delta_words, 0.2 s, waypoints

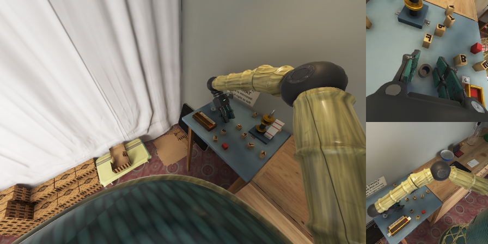R 287 558 547, 42 71 -57, -80 -1 -60, 42. Camera 597, 0 74 68, 100 0 0

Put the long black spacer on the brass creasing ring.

R up 1 tipaway 0
